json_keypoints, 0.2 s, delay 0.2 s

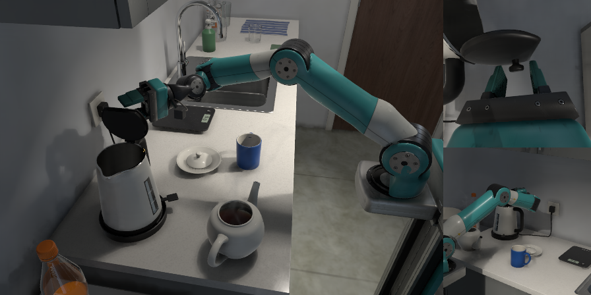R 914 -38 293, 67 74 -1, -12 13 98, 44. Camera 540 650 720, 16 -79 -59, -98 -19 -1
{"arm": {"points": [833.5, -126.3, 294.2, 918.4, -42.0, 261.1, 910.5, -33.6, 324.2]}}

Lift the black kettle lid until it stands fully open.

{"arm": {"points": [823.7, -135.2, 295.3, 909.2, -51.8, 258.1, 900.2, -41.5, 327.0]}}
